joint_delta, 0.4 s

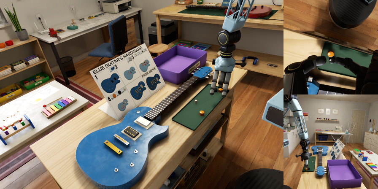R joints 11 35 3 133 -1 13 -123, 516 -60 53, -1 3 -100, -43 90 3, 24, tips 0 -25 158, 30 125 157, 0 22 160, -30 124 157. Torso joints 564. Camera -12 812 698, 70 -43 -57, -59 -80 -12

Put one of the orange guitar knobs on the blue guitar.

R496511498497499491504499t500500500i500500500m500500500r500500500
